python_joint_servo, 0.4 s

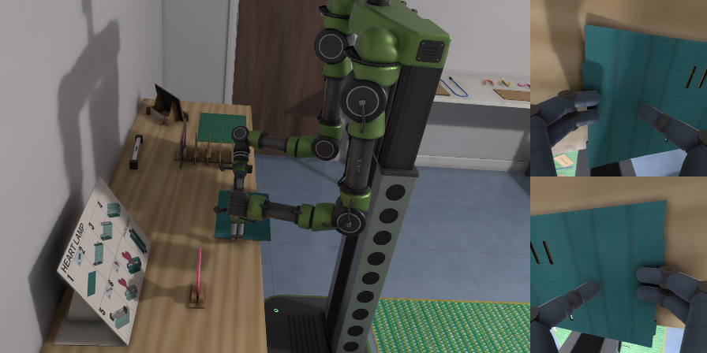R joints 22 -12 98 51 -105 73, 358 -213 9, 0 24 -97, -1 -97 -24, 39, tips 0 -29 130, 12 28 130, -12 27 130. L joints -18 -11 98 53 -76 97, 365 9 14, -1 -24 -97, -3 -97 24, 40, tips 0 29 130, 12 -28 131, -12 -28 131. Torso joints 705. Base. Camera 443 1379 1098, -10 -85 -53, -99 5 10
right.servo_j([0.391, -0.207, 1.703, 0.884, -1.828, 1.274])
right.gripper.move(0.039)
right.move_thumb(0.000, -0.029, 0.130)
right.move_index(0.012, 0.028, 0.130)
right.move_middle(-0.012, 0.027, 0.130)
left.servo_j([-0.306, -0.197, 1.709, 0.930, -1.318, 1.688])
left.gripper.move(0.040)
left.move_thumb(0.000, 0.029, 0.130)
left.move_index(0.012, -0.028, 0.131)
left.move_middle(-0.012, -0.028, 0.131)
torso.move(0.705)
base.move(0.000, 0.000, 0.000)

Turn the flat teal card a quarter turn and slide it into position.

right.servo_j([0.320, -0.186, 1.676, 0.903, -1.774, 1.316])
right.gripper.move(0.045)
right.move_thumb(0.000, -0.029, 0.129)
right.move_index(0.012, 0.033, 0.133)
right.move_middle(-0.012, 0.033, 0.132)
left.servo_j([-0.253, -0.172, 1.663, 0.943, -1.346, 1.638])
left.move_middle(-0.012, -0.029, 0.131)
